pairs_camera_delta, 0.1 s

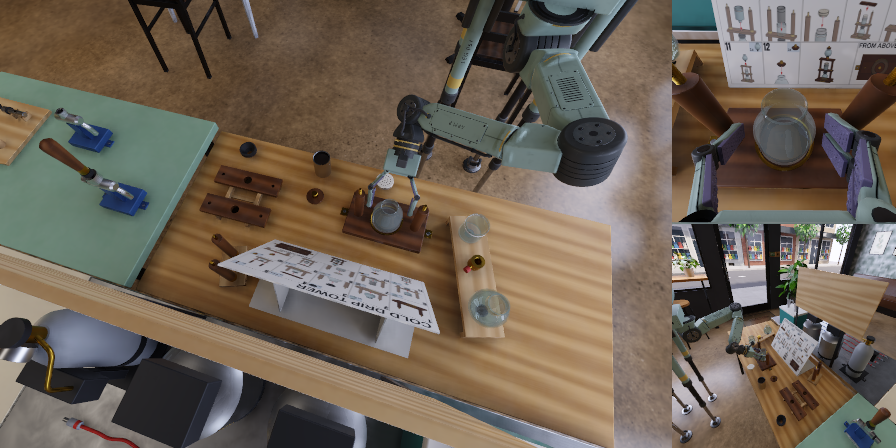R 143 -45 848, -21 94 26, -96 -25 15, 96. Base. Camera 843, -3 -39 -92

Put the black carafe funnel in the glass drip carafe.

position x=+0 y=-26 z=-13 rotation rx=+0.5 ry=+0.9 rz=+0.7 | base forward=+0 left=+0 turn_left=+0.0
